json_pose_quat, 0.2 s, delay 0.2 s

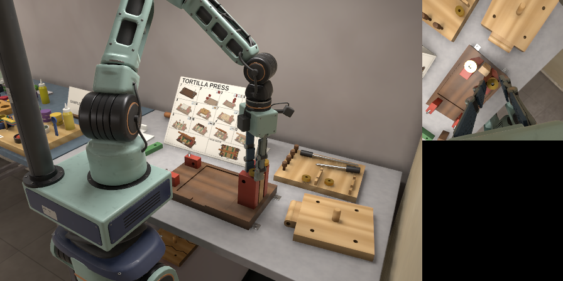R 297 -234 1006, 0 0 -100, -56 -83 0, 38. Base. Camera -441 -556 1500, 75 47 -45, 53 -85 0
{"arm": {"position": [0.297, -0.234, 1.006], "rotation": [0.002, 0.956, -0.293, 0.001], "gripper": 0.038}, "base": [0.000, 0.000, 0.000]}

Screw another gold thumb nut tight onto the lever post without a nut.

{"arm": {"position": [0.297, -0.234, 1.007], "rotation": [0.001, 0.995, 0.104, 0.002]}}
